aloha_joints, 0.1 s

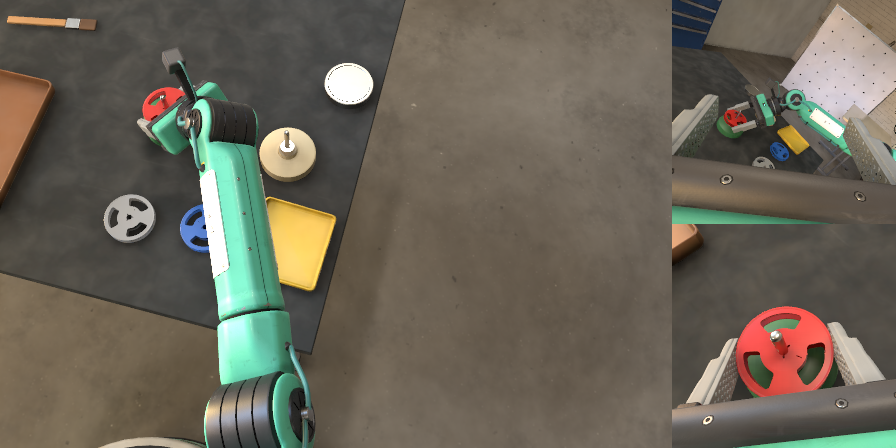R joints 54 -14 -40 41 -122 53 -45, 749 220 40, 24 72 -66, 95 -32 0, 74. L joints 4 40 45 111 -70 80 -16, 482 491 349, 69 -72 -7, -64 -65 40, 110. Torso joints 635. Camera 402 -192 856, 33 10 -94, 42 -91 5
[0.069, 0.704, 0.792, 1.932, -1.217, 1.405, -0.286, 1.00, 0.948, -0.237, -0.707, 0.718, -2.133, 0.932, -0.791, 0.67, 0.635]

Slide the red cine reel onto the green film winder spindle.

[0.069, 0.704, 0.792, 1.931, -1.217, 1.405, -0.287, 1.00, 0.938, -0.235, -0.715, 0.727, -2.153, 0.912, -0.762, 0.61, 0.635]
